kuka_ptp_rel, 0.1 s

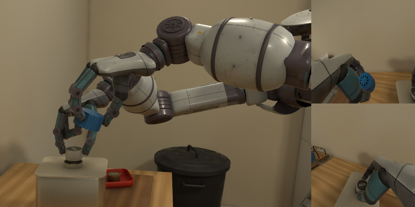R joints 100 24 -56 90 -140 83 -99, 910 4 215, 16 39 -91, 93 -36 1, 23, tips 21 27 153, 23 86 155, 9 55 79. L joints 135 44 -93 97 52 -68 75, 908 171 344, 35 -6 -93, -92 -19 -33, 51, tips 21 -19 153, 30 -92 155, 6 -89 153. Torso joints 416. Camera 1112 974 528, -40 -90 -19, -92 39 6

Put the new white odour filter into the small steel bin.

R: PTP_REL {A1 -0.11, A2 -0.06, A3 -0.10, A4 -0.07, A5 -0.13, A6 -0.15, A7 0.06}
R: GRIP(7.3)
L: GRIP(36.1)
